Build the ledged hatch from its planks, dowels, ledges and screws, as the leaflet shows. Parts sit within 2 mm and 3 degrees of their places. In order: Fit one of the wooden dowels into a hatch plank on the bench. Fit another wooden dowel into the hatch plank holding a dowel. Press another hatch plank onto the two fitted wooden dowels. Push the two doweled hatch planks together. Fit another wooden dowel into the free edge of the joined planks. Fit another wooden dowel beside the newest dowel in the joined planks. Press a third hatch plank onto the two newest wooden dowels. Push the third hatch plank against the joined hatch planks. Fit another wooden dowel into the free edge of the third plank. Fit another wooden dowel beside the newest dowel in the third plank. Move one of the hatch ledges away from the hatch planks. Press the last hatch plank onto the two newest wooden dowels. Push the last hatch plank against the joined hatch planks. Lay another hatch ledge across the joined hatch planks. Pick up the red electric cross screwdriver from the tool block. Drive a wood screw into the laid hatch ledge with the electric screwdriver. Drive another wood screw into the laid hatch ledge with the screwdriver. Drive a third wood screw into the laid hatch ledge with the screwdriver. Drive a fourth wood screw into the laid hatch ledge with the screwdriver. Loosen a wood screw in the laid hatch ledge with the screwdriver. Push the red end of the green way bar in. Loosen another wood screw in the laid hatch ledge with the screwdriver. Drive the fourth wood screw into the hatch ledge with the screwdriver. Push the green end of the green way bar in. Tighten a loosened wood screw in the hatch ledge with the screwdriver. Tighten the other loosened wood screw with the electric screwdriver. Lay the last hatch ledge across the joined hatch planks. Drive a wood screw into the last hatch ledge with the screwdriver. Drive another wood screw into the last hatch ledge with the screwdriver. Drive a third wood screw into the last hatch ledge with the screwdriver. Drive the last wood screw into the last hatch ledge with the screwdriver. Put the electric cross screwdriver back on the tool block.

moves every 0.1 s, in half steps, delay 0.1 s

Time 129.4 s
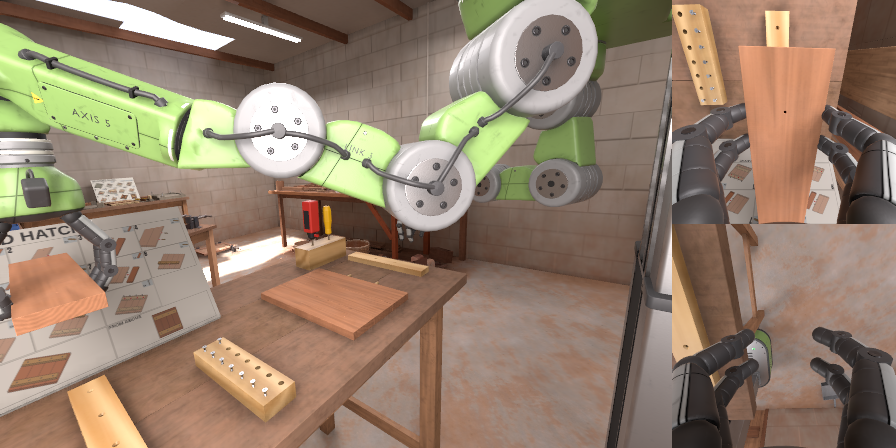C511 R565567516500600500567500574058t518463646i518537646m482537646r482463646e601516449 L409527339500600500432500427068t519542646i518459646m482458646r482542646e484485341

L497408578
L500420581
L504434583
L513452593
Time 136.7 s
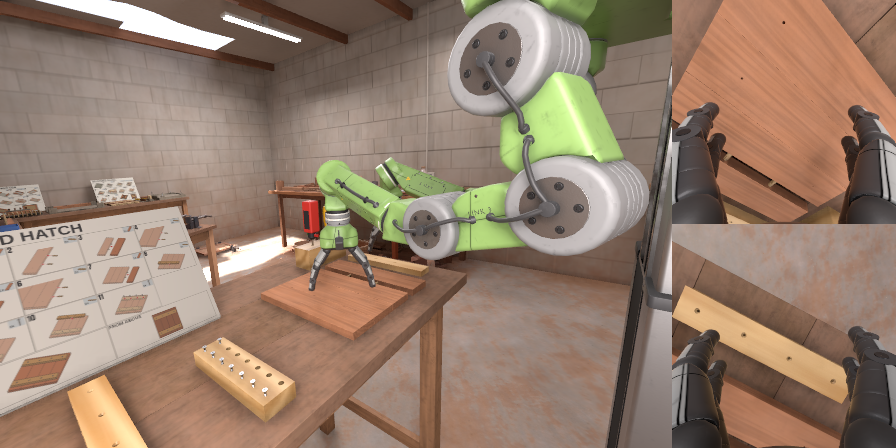C511 R540568488511594533594500467126t518426647i518574647m482574647r482426647e596527430 L494571425501600501401501514126t519574647i518426646m482426646r482574646e537523363

R456506453515554493500 L407496442498560501500e468492496
R465514461511546494500 L409500441498560501500e465492498
R481524474506528495500 L420504447500554503500
R493530488502512499500 L436512457500544503500
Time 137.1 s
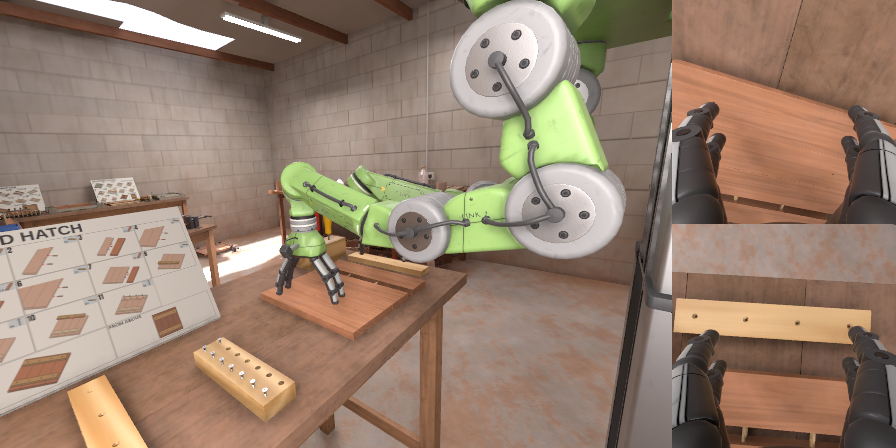C511 R532570479529589534576500435126t518426647i518574647m482574647r482426647e585525430 L474570413501600501416500554126t519574647i518426646m482426646r482574646e530521362

R502522496500504500500 L463524474498528504500
L485528489
L500520497498504501500
hold
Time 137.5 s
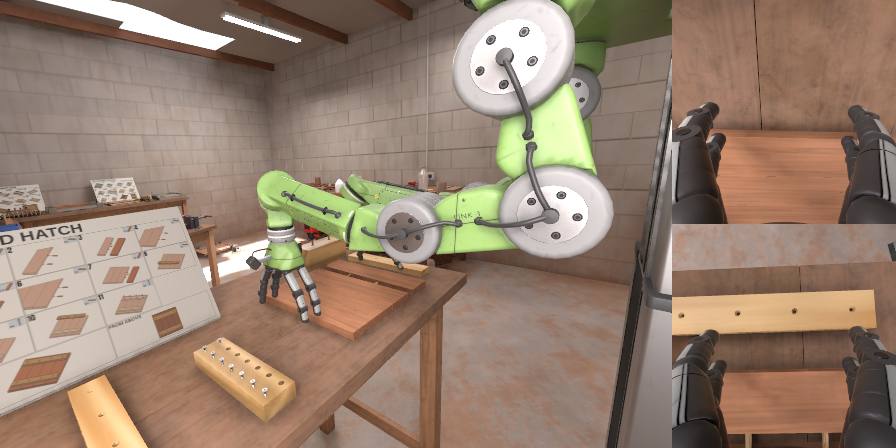C511 R532573478531589534574500432126t518426647i518574647m482574647r482426647e584526430 L467576408500600500426500567126t519574647i518426646m482426646r482574646e528522362

hold
hold
R502512499 L503512500501498502500
R502524499 L504522502
